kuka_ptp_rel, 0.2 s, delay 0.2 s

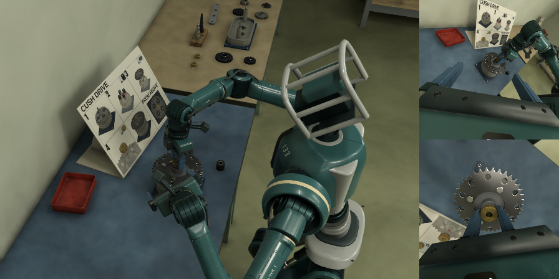R joints 96 0 -81 74 -87 100 -154, 454 74 1005, 0 1 -100, -75 66 0, 35. L joints 20 69 31 118 -65 87 7, 376 318 1172, 54 -68 -50, -62 -72 30, 110. Torso joints 348. Base. Camera 4 1147 2168, 23 -70 -67, -94 -35 5

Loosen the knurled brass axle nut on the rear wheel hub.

R: GRIP(50.1)
